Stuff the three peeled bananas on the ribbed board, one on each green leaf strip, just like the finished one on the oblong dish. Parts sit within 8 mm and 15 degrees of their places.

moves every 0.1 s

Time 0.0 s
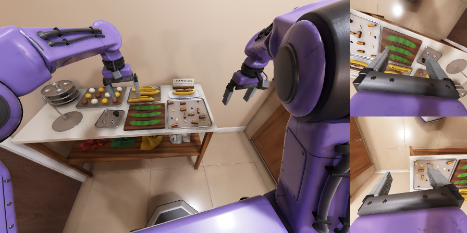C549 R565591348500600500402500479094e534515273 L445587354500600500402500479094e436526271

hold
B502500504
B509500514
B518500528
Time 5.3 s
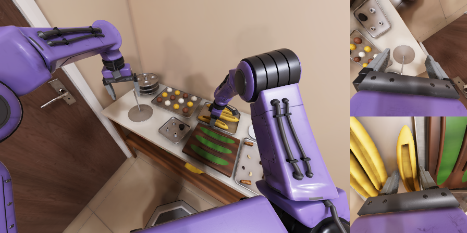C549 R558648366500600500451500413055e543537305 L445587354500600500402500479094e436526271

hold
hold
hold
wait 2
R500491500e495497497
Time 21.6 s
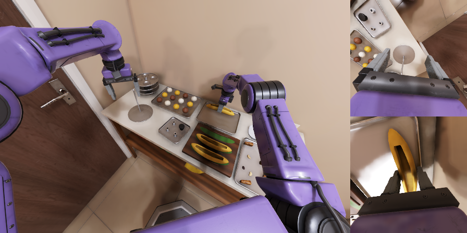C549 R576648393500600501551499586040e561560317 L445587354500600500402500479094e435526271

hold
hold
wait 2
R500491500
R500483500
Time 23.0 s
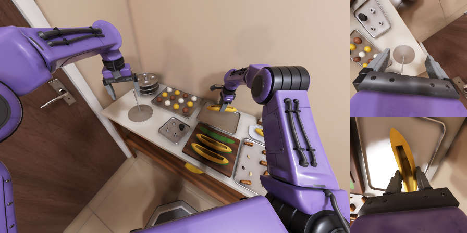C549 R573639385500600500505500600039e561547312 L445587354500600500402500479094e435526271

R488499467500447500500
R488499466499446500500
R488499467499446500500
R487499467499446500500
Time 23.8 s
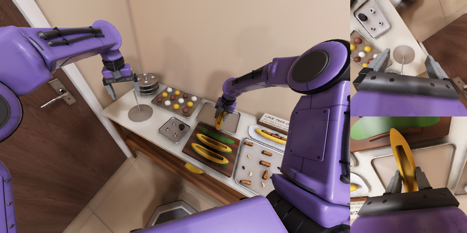C549 R566639364500600500410500543039e570531301 L445587354500600500402500479094e435526271

R487499467499446500500
R488499467499446500500
R487499467500446500500
R488499467500446500500
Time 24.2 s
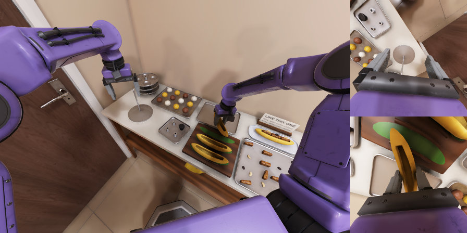C549 R562639354500600500401500485039e576528295 L445587354500600500402500479094e435526271

R488499467500446500500e526496483
R489500467500447500500
R489500468500449500500
R489500471500454500500
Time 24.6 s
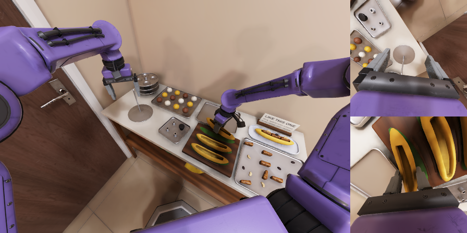C549 R558639344500600500425500433039e584527290 L445587354500600500402500479094e435526271

R491500477499463500500
R494501484499474500500
R496501491499485500500
hold
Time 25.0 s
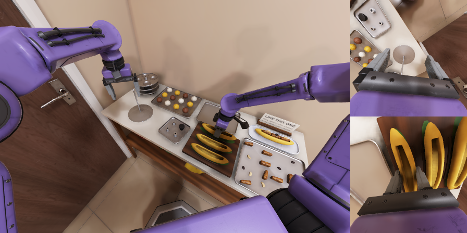C549 R556640339501600500448500415039e588527287 L445587354500600500402500479094e435526271

hold
hold
hold
R500504500
R500508500501501501500
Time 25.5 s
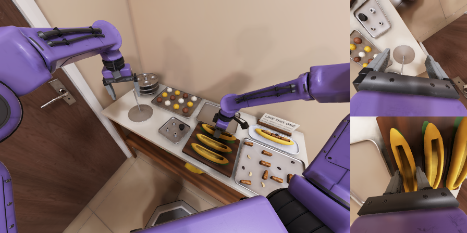C549 R556640339500600499448500414039e588527287 L445587354500600500402500479094e435526271

R500511500
R500511500
hold
R500504500500500500515
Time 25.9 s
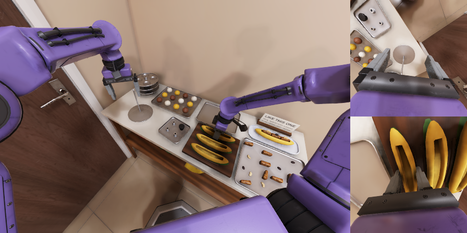C549 R556644339500600500448500415039e588528289 L445587354500600500402500479094e435526271

hold
hold
hold
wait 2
R500493500e504499496 L494500496
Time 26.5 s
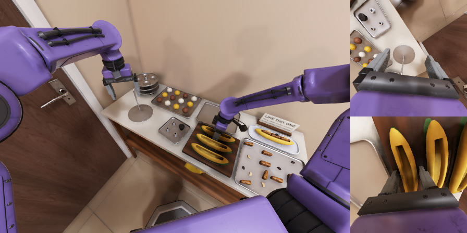C549 R556644339500600500448500415054e588529289 L445587354500600500402500479094e435526271

R500485500e506496491 L487500490
R500472500e508492483 L473500479
R500461499e507488477 L460499469
R499453499e507486473 L448499459
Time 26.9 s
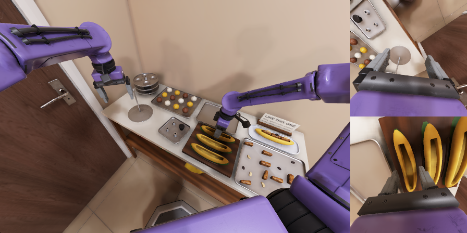C549 R556635339499600500448500415054e589527285 L436587348500600500402500479094e432522266

R499452499e506486473 L440499453
R499458499e504489478 L436500450
R500468499e503492483 L434500449
R500481500 L435500450
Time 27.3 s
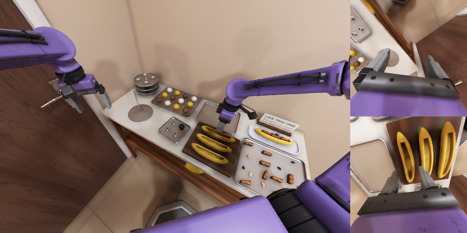C549 R556622339499600500448500415054e591523278 L416587333500600501402500479094e422515253

L437500451
R500497500 L445500457
L455501465
L470503477
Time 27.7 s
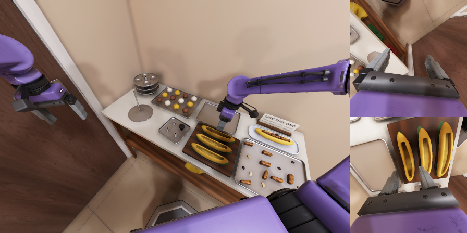C549 R556621339500600500448500415054e592522276 L399587320501600501402501479094e413512240

L483505487
hold
hold
hold
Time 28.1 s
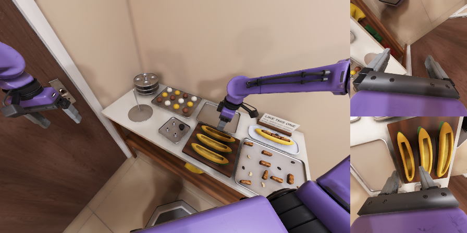C549 R556621339500600500448500415054e591522276 L396588318500600500402500479094e411512238

hold
B500500499
B500500493
L500500500 B500500481
B500500465
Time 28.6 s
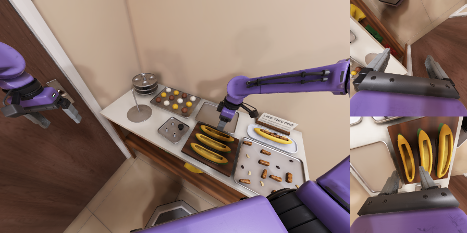C549 R556621339500600500448500415054e592522276 L396589318500600500402500479094e412512238

R502500500 B500500451
L502499501 B500500440
B501500431
R501500499 L501500501 B501500424
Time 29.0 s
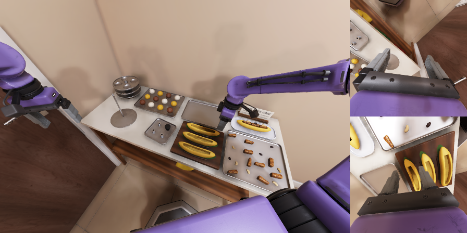C549 R556621339500600500448500415054e591522276 L396588318500600500402500479094e411512238

B501500420
B500500419
B501500421
B501500426
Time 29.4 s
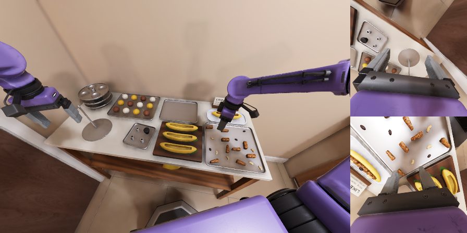C549 R556621339500600500448500415054e592522276 L396588318500600500402500479094e411512238

B501500434
B501500444
B501500456
R499499500 B501500470
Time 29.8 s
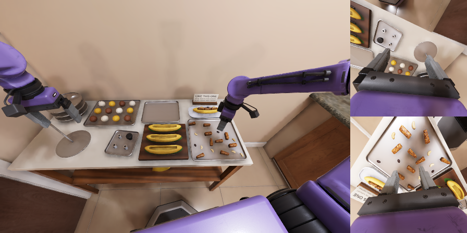C549 R556621339499600500448500415054e592522276 L396588318500600500402500479094e411512238

L499500499 B501501484
R498499501 L498500498
hold
hold
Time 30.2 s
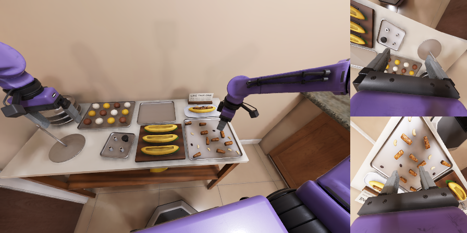C549 R556621339500600500448500415054e592522276 L396589318500600500402500479094e411512238

hold
hold
R497502501500496500500 B500500500
R493504503500490500475
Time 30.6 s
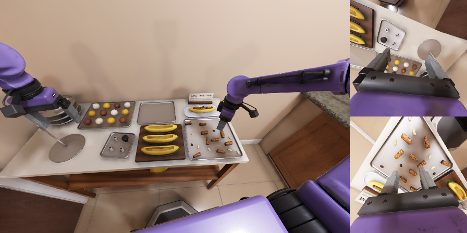C549 R556621339500600500448500414054e591522276 L396588318500600500402500479094e411512238

R485512506500480500500
R479521510500470500500
R473533513500460500500
R469541514501456500500
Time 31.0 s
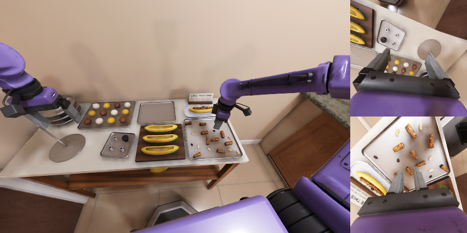C549 R550626342500600500473500404029e591526284 L396588318500600500402500479094e411512238

R471545513501459500500
R475542510501466500500e491528536
R483534507501477500500
R490524503501486501500
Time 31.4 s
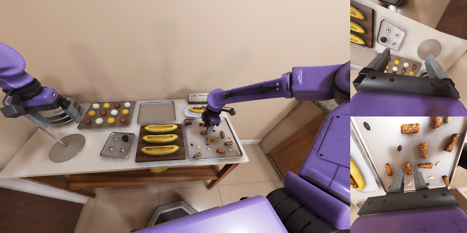C549 R542640345501600499513499401029e588535295 L396589318500600500402500479094e411512238

R496513502
hold
R500501500500500500500
R500500500
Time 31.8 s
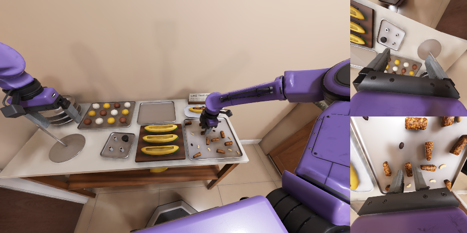C549 R541643346500600500519500402029e588537298 L396589318500600500402500479094e411512238

hold
hold
R499505500500499500500
R499509499
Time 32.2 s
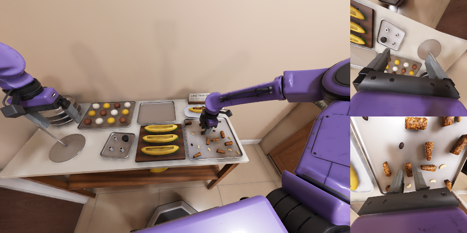C549 R541644346500600500519500402029e587537298 L396589318500600500402500479094e411512238

R499512499
R499512500500499500500
hold
R500505500
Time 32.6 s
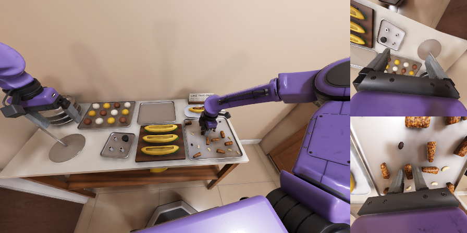C549 R541647346500600500520500402029e586538299 L396589318500600500402500479094e411512238

hold
hold
R500500500
R500500500500500500484
hold
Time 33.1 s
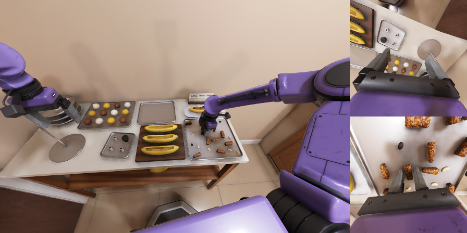C549 R541647346500600500520500402027e586538300 L396589318500600500402500479094e411512238

hold
hold
hold
hold
R500492500
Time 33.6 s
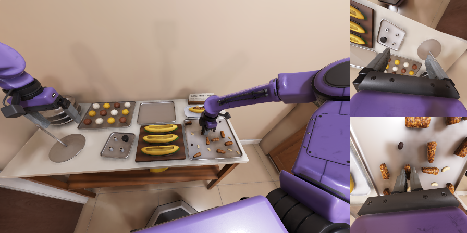C549 R541647346500600500520500402014e586538300 L396589318500600500402500479094e411512238

R498483499
R492469496500501500500
R482460491
R467460484500502500500e487478487
